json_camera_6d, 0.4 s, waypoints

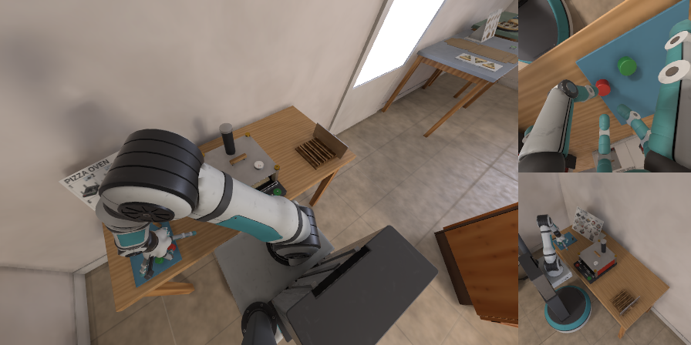R -389 306 725, -10 43 90, -66 -70 26, 42, tips 0 -29 147, 113 -37 129, 17 24 147, -17 24 147, -113 -36 129. Base. Camera 844, 0 -56 -83
{"arm": {"position": [-0.389, 0.306, 0.725], "rotation": [-0.746, 0.564, -0.355, -0.659, -0.704, 0.265], "gripper": 0.042, "thumb": [0.000, -0.029, 0.147], "index": [0.113, -0.037, 0.129], "middle": [0.017, 0.024, 0.147], "ring": [-0.017, 0.024, 0.147], "little": [-0.113, -0.036, 0.129]}, "base": [0.000, 0.000, 0.000]}

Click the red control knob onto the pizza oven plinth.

{"arm": {"position": [-0.389, 0.329, 0.759], "rotation": [-0.751, 0.560, -0.350, -0.653, -0.708, 0.269], "gripper": 0.031, "thumb": [0.000, -0.022, 0.147], "index": [0.113, -0.037, 0.129], "middle": [0.014, 0.019, 0.147], "ring": [-0.014, 0.019, 0.147], "little": [-0.113, -0.037, 0.130]}, "base": [0.000, 0.000, 0.000]}
